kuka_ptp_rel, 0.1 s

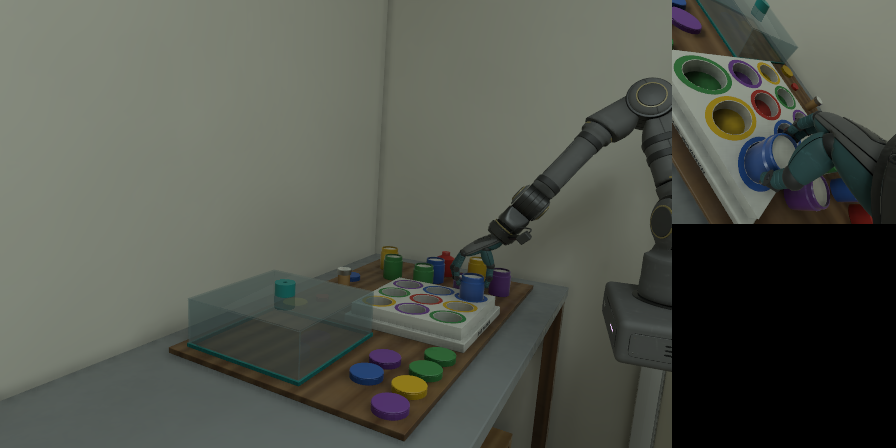R joints 64 26 65 134 -104 14 84, 453 12 94, 0 0 -100, 99 10 0, 46, tips 13 10 104, 18 69 105, 3 68 105. Torso joints 529. Base. Camera 312 1167 420, 38 -91 -18, -92 -39 4

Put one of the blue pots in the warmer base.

PTP_REL {A1 -0.14, A2 0.75, A3 -0.09, A4 0.01, A5 -1.14, A6 0.58, A7 0.73}
GRIP(31.5)
SET_thumb({thumb_x -1.0, thumb_y -5.7, thumb_z 1.9})
SET_index({index_x -0.2, index_y 2.8, index_z 0.9})
SET_middle({middle_x 0.7, middle_y 1.8, middle_z 0.8})
